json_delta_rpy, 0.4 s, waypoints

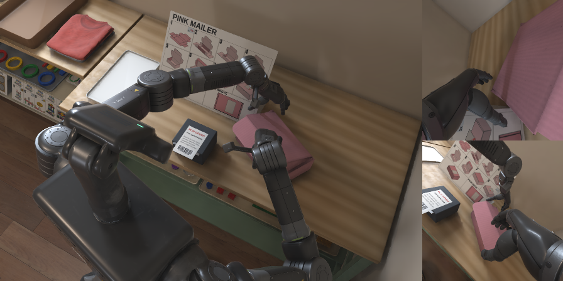R 451 -35 939, 4 9 -100, 86 51 8, 67, tips 15 6 124, 21 88 125, 4 88 125, -12 89 122, -27 90 109. L 668 79 840, 1 17 -99, -66 74 13, 96, tips 15 13 123, 21 -106 124, 4 -106 126, -13 -107 122, -28 -104 102. Base. Camera -82 -318 1924, 41 35 -84, 67 -74 1

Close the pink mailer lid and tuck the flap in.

{"right": {"position": {"x": -0.1, "y": 0.9, "z": -0.4}, "thumb": {"thumb_x": 0.4, "thumb_y": 0.2, "thumb_z": 0.1}, "index": {"index_x": 0.0, "index_y": -0.6, "index_z": 0.0}, "middle": {"middle_x": 0.0, "middle_y": 0.2, "middle_z": 0.0}, "ring": {"ring_x": 0.0, "ring_y": 0.2, "ring_z": 0.0}, "little": {"little_x": -0.3, "little_y": 1.3, "little_z": -0.1}}, "left": {"position": {"x": -7.1, "y": 0.3, "z": -30.0}, "rotation": {"roll": -0.1, "pitch": -0.2, "yaw": 0.0}, "thumb": {"thumb_x": 0.1, "thumb_y": -0.5, "thumb_z": 0.4}, "index": {"index_x": -0.1, "index_y": -0.4, "index_z": 0.5}, "middle": {"middle_x": 0.0, "middle_y": -0.2, "middle_z": 0.0}, "ring": {"ring_x": 0.1, "ring_y": 0.8, "ring_z": -0.2}, "little": {"little_x": 0.0, "little_y": 0.0, "little_z": 0.4}}}
